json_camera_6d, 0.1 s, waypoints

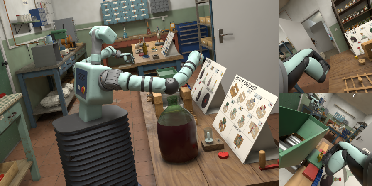R 293 -91 1865, -12 90 42, -8 -43 90, 0, tips 18 37 68, 14 45 106, 5 37 63. L -53 -236 2238, 59 81 2, -79 58 -21, 0, tips 18 -37 67, 15 -39 104, 5 -37 62. Base. Camera 1409, -15 -95 -27
{"right": {"position": [0.293, -0.091, 1.865], "rotation": [-0.990, -0.079, -0.121, -0.075, -0.433, 0.898], "gripper": 0.000, "thumb": [0.018, 0.037, 0.068], "index": [0.014, 0.045, 0.106], "middle": [0.005, 0.037, 0.063]}, "left": {"position": [-0.053, -0.236, 2.238], "rotation": [0.183, -0.112, -0.977, -0.788, 0.577, -0.213], "gripper": 0.000, "thumb": [0.018, -0.037, 0.067], "index": [0.015, -0.039, 0.104], "middle": [0.005, -0.037, 0.062]}, "base": [0.000, 0.000, 0.000]}

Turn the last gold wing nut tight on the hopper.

{"right": {"position": [0.273, -0.089, 1.868], "rotation": [-0.989, -0.082, -0.125, -0.078, -0.432, 0.898], "gripper": 0.000, "thumb": [0.018, 0.037, 0.067], "index": [0.014, 0.039, 0.104], "middle": [0.005, 0.037, 0.062]}, "left": {"position": [-0.053, -0.235, 2.238], "rotation": [0.180, -0.106, -0.978, -0.791, 0.575, -0.208], "gripper": 0.000, "thumb": [0.019, -0.037, 0.068], "index": [0.014, -0.040, 0.105], "middle": [0.005, -0.037, 0.062]}, "base": [0.000, 0.000, 0.000]}
